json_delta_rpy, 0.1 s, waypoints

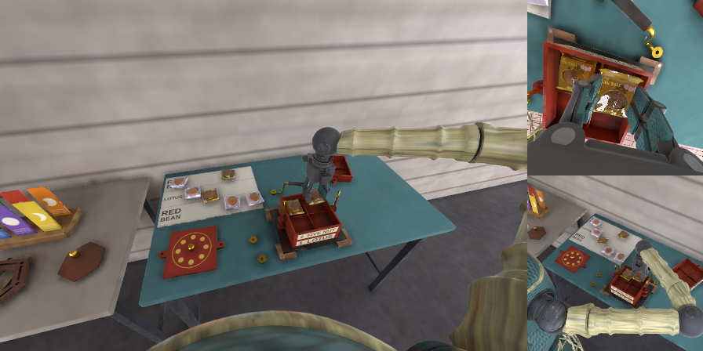R 618 -296 139, 1 -1 -100, 5 -100 1, 51. Base. Head -10 41. Camera 133 -15 694, 74 -13 -66, -17 -98 0

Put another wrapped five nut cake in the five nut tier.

{"arm": {"position": {"x": -2.3, "y": -0.4, "z": -20.8}, "rotation": {"roll": 0.0, "pitch": -0.1, "yaw": -0.3}, "grip": 0.45}, "base": {"forward": -0.1, "left": 0.0, "turn_left": 0.0}, "head": {"pan": 0.1, "tilt": 0.0}}
